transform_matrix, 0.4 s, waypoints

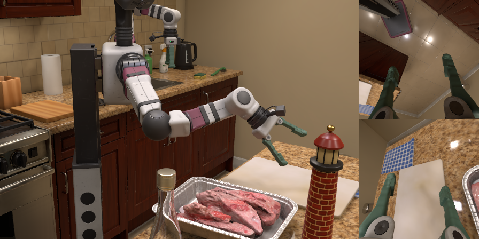R 508 -532 166, 74 -25 -63, -67 -43 -61, 100. L 271 287 285, 0 0 -100, 0 100 0, 100. Camera -26 -1603 590, 17 94 -29, 98 -18 2
right matrix: 0.116 -0.667 0.735 0.508 -0.869 -0.427 -0.250 -0.532 0.481 -0.610 -0.630 0.166; gripper: 0.100
left matrix: -1.000 0.001 0.001 0.271 0.001 1.000 0.000 0.287 -0.001 0.000 -1.000 0.285; gripper: 0.100

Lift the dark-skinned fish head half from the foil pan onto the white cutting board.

right matrix: -0.269 -0.880 0.392 0.496 -0.955 0.189 -0.231 -0.565 0.129 -0.436 -0.891 0.147
left matrix: -1.000 0.001 0.000 0.271 0.001 1.000 0.000 0.287 0.000 0.000 -1.000 0.285
